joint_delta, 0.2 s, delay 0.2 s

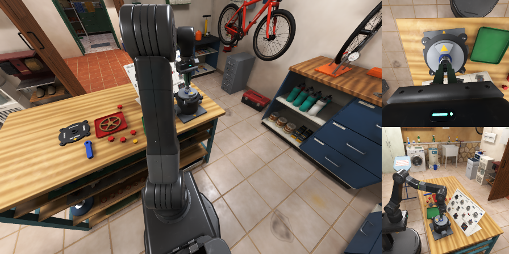R joints 21 33 62 0 85 -34, 549 -258 208, 0 0 -100, -23 97 0, 8. Torso joints 386. Base. Camera -94 -30 586, 62 -24 -74, -36 -93 0

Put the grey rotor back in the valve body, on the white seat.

R499499508499492502492 B500500500
